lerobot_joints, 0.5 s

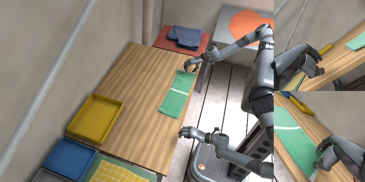R joints 3 85 -48 108 -14 -2 87, 491 -316 60, 18 13 -98, 89 40 21, 43, tips 17 17 123, 26 77 125, 6 77 124, -15 77 121. L joints -47 47 -19 120 -95 -33 129, 359 271 74, 63 7 -77, -77 -7 -63, 25, tips 17 -26 123, 25 -68 124, 6 -68 124, -14 -67 121. Torso joints 711. Base. Camera 327 990 1234, 29 -59 -75, -90 -43 0
{"right_j1.pos": 3.5, "right_j2.pos": 85.4, "right_j3.pos": -48.4, "right_j4.pos": 107.9, "right_j5.pos": -14.2, "right_j6.pos": -2.2, "right_j7.pos": 86.5, "right_grip.pos": 45, "right_thumb_x.pos": 16.9, "right_thumb_y.pos": 17.1, "right_thumb_z.pos": 123.5, "right_index_x.pos": 26.2, "right_index_y.pos": 76.6, "right_index_z.pos": 124.8, "right_middle_x.pos": 5.6, "right_middle_y.pos": 77.0, "right_middle_z.pos": 124.3, "right_ring_x.pos": -15.3, "right_ring_y.pos": 77.1, "right_ring_z.pos": 120.7, "left_j1.pos": -47.5, "left_j2.pos": 47.3, "left_j3.pos": -18.8, "left_j4.pos": 120.1, "left_j5.pos": -94.7, "left_j6.pos": -33.0, "left_j7.pos": 128.6, "left_grip.pos": 26, "left_thumb_x.pos": 16.8, "left_thumb_y.pos": -26.1, "left_thumb_z.pos": 123.2, "left_index_x.pos": 25.4, "left_index_y.pos": -67.9, "left_index_z.pos": 124.5, "left_middle_x.pos": 5.6, "left_middle_y.pos": -67.9, "left_middle_z.pos": 124.2, "left_ring_x.pos": -14.4, "left_ring_y.pos": -67.4, "left_ring_z.pos": 121.0, "t1.pos": 710.7, "forward.pos": 0.0, "left.pos": 0.0, "turn_left.pos": 0.0}

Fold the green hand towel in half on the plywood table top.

{"right_j1.pos": 50.2, "right_j2.pos": 88.5, "right_j3.pos": -98.4, "right_j4.pos": 103.9, "right_j5.pos": -6.4, "right_j6.pos": 1.9, "right_j7.pos": 90.4, "right_grip.pos": 45, "right_thumb_x.pos": 16.9, "right_thumb_y.pos": 16.9, "right_thumb_z.pos": 123.5, "right_index_x.pos": 26.3, "right_index_y.pos": 76.7, "right_index_z.pos": 124.8, "right_middle_x.pos": 5.6, "right_middle_y.pos": 77.0, "right_middle_z.pos": 124.3, "right_ring_x.pos": -15.4, "right_ring_y.pos": 77.2, "right_ring_z.pos": 120.7, "left_j1.pos": -49.6, "left_j2.pos": 53.9, "left_j3.pos": -15.8, "left_j4.pos": 120.0, "left_j5.pos": -97.8, "left_j6.pos": -33.9, "left_j7.pos": 137.7, "left_grip.pos": 26, "left_thumb_x.pos": 16.8, "left_thumb_y.pos": -26.2, "left_thumb_z.pos": 123.1, "left_index_x.pos": 25.6, "left_index_y.pos": -68.3, "left_index_z.pos": 124.3, "left_middle_x.pos": 5.6, "left_middle_y.pos": -68.3, "left_middle_z.pos": 124.1, "left_ring_x.pos": -14.4, "left_ring_y.pos": -67.0, "left_ring_z.pos": 120.7, "t1.pos": 710.7, "forward.pos": 0.0, "left.pos": 0.0, "turn_left.pos": 0.0}
